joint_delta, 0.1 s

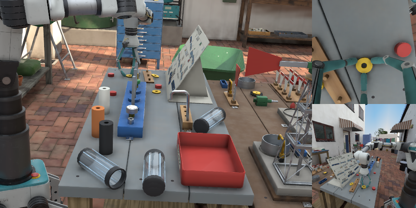R joints 101 7 -111 68 -77 73 128, 590 89 11, 0 0 -100, -34 94 0, 36, tips 0 -24 199, 22 12 199, -21 12 199. Torso joints 282. Base. Camera -60 -1663 574, 39 85 -36, 92 -40 6

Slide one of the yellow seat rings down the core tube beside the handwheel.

R500500500499501502499496t500501500i498499500m503499500 B500500500
